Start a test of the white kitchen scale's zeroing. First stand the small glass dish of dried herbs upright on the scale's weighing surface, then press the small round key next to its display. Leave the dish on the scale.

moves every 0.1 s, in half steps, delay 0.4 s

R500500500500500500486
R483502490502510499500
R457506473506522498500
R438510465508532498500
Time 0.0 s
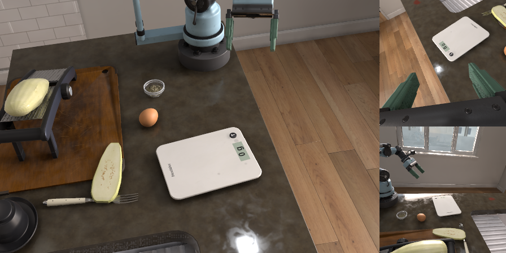C545 R523662475491569428401504516094

R433510469508536500500
R431510478510538499500
R434510485510538497500
R436512495507538496500
R438512503507538496500
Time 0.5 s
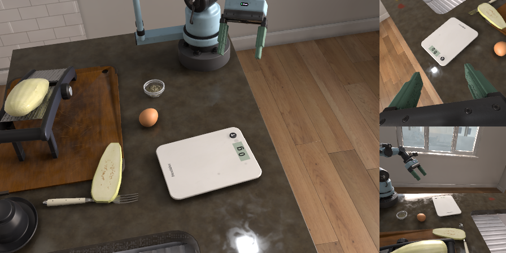C545 R514663470480572433405504532080

R440512507507538496500
R441512512507538496500
R442512516507538494500
R446514521507538494500
R449516525507538494500
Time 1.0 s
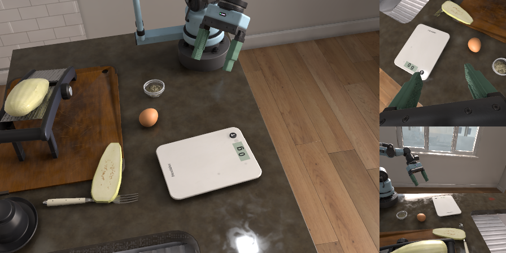C545 R496667468461578451424503565080

R449516527507538494500
R452518528506538492500
R453518532504538493500
R455520533504538493500
R456524535504538493500
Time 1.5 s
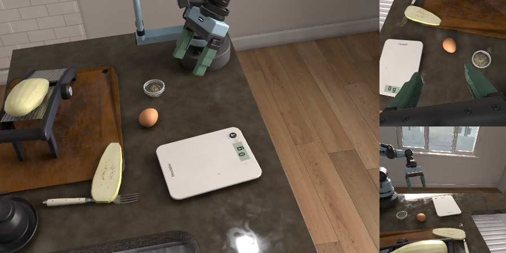C545 R482670474452583471450502587080

R456528537504538493500
R459530539502536491500
R461536538502536491500
R463544537502538491500
R467550530502536491500
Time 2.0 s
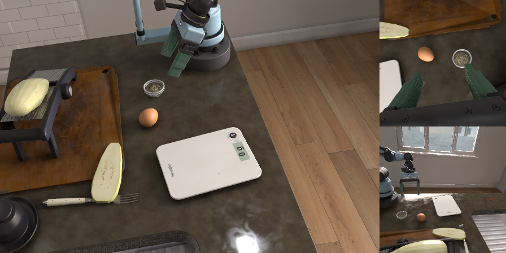C545 R470676482452587491482501598080

R475552522500532494500
R485540513501522496500
R493518506
R499504502
hold
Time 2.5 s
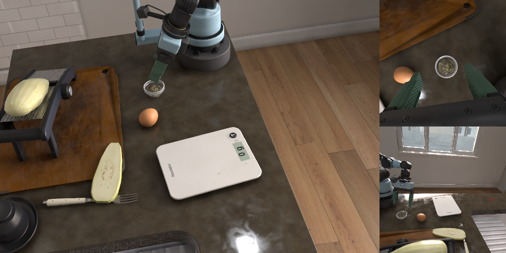C545 R461688491459591506514500599080

hold
R496522499
R492546500
R488554501
R490550501
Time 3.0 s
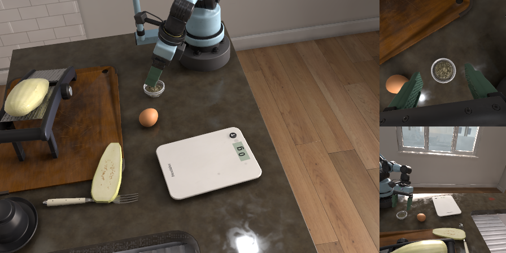C545 R460691492460591508518500598080

R492542502
R494532502
R496518501
hold
hold
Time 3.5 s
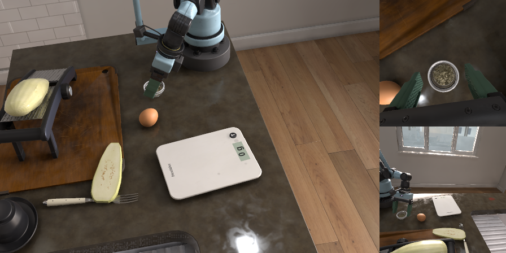C545 R458702492459591508518500598080

hold
R500500500500500500472
hold
hold
hold
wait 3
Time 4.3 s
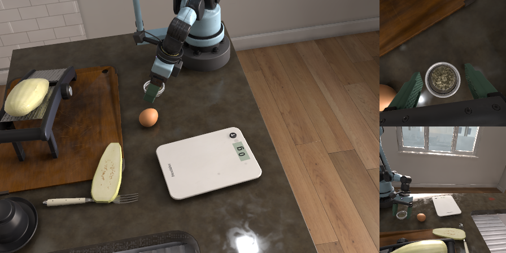C545 R458705492460591508518500598080

hold
R501488498
R504464491500498500500
R510442476500492500500
R519430455498478501500
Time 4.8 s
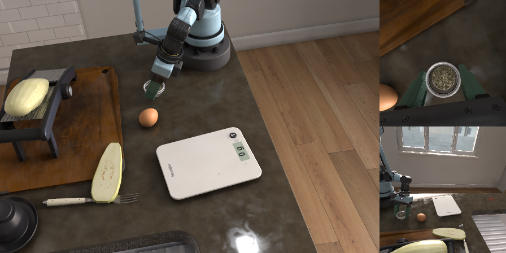C545 R458705492460591508518500598058

R528432436498468501500
R534446422500464500500
R538460413500462500500
R538472413499460498500
R536480415499460498500
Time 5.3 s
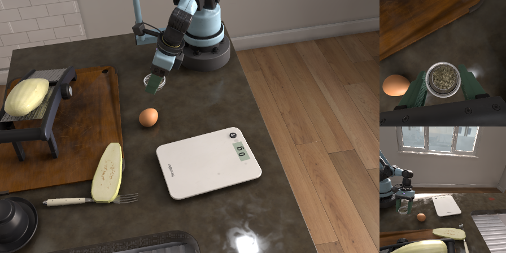C545 R460695487459591505511500599058

R536488415498462501500
R538494414498462501500
R539498416499462498500
R539502416499460498500
R539508416498462501500
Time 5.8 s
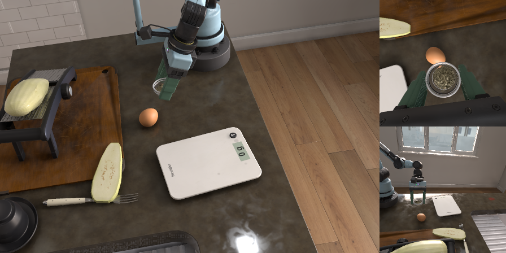C545 R469685466460591491478500597058

R540514414498462501500
R540520414500462500500
R537526419500464500500
R534532428499470498500
R527536442499476498500
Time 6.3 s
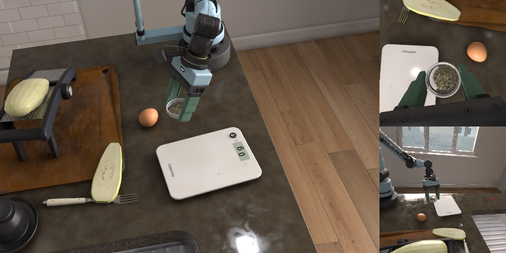C545 R479684444465591478446500584058

R522536459498480501500
R513530473498486501500
R505516488
hold
hold
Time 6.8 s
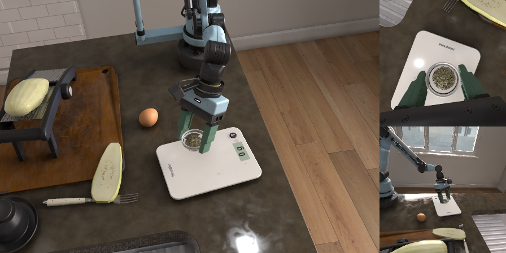C545 R488692424473591469424500565058

hold
hold
R500512500
R500524500
R500526500
R500518500
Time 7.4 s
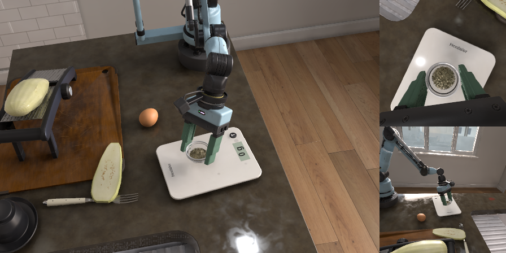C545 R489696421475591467420500561058

R500510500
hold
hold
R500502500502500499517
hold
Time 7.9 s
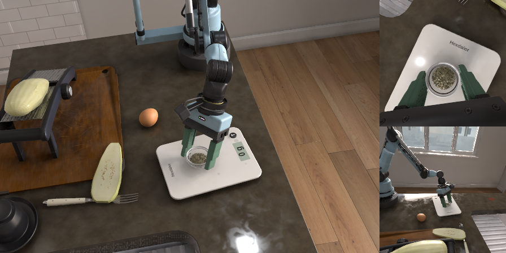C545 R489700421475591467421500561058

hold
hold
hold
hold
R502494501
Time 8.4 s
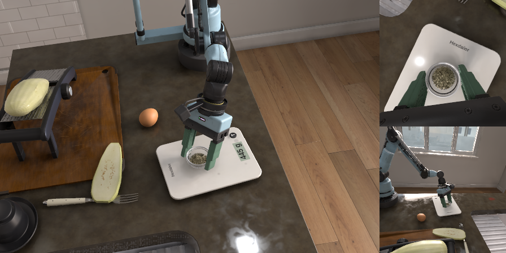C545 R489700421475591468421500561065

R509472510498498501500
R518448520496496501500
R530438533493486504500
R541440542488476508500
R549454549486470510500
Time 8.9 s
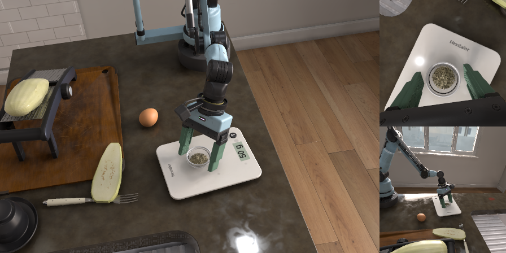C545 R490700421475591468420500561075

R552466552484468509500
R554480553483470507500
R554492553485472506500
R548504547487476506500
R537512537490482503500
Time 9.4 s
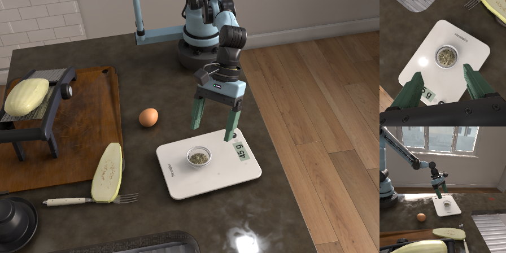C545 R499686431477586455411500546075

R523510523
R508504508500496500500
hold
R500500500500500500500
hold
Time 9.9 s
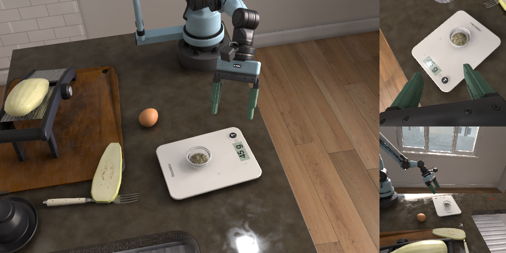C545 R511685443484579441403500526075

hold
R499512496500500500460
R498524494500500500460
R498532492500500500460
R498534492
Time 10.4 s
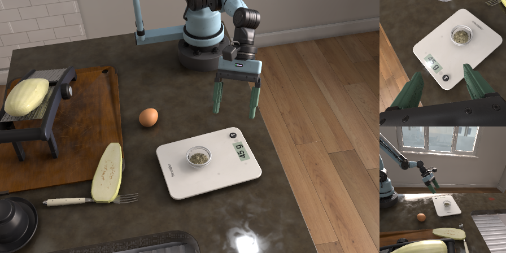C545 R512686443484579441403500525075

R498536494
R499534496500500500460
R499530496500500500460
R499526498500500500465
R500520500
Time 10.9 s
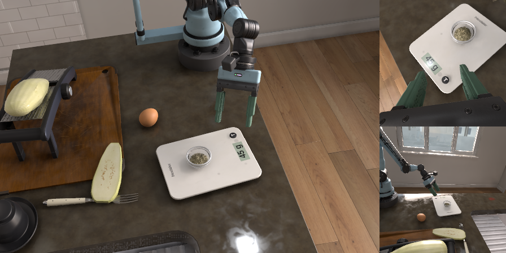C545 R511692442484579441403500525056

R500516500
R500514500
R500512500
R500510500
hold
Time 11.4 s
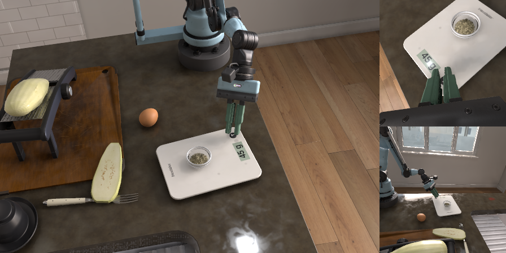C545 R511699441484579441403500525003

R500506500
R500504500
R500494500
R500480500
R502462506
R503454512
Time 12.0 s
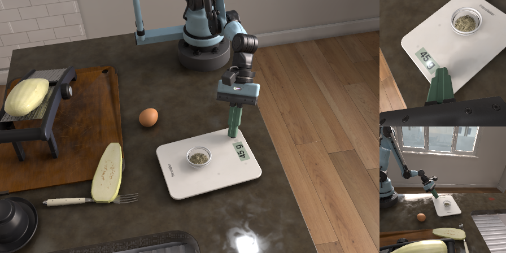C545 R511701441484579440403500525000

R503468512
R501488504
hold
hold
hold
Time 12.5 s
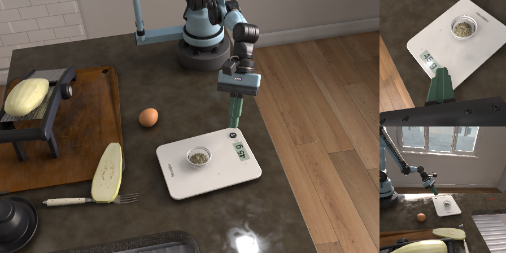C545 R511693443484579441403500525000

R503476512500500500540
R506450521500500500540
R507438531500500500540
R507440533500500500540
R510448535500500500540
R509454531500500500540
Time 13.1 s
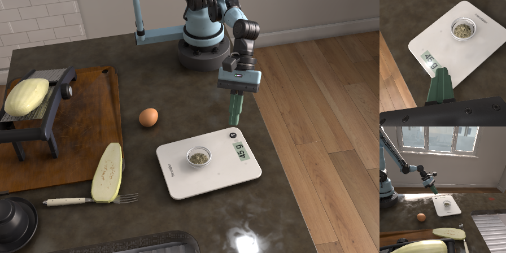C545 R512692443484579441403500525000

R508462527500500500540
R505470524500500500540
R504484513500500500533
hold
R500500500
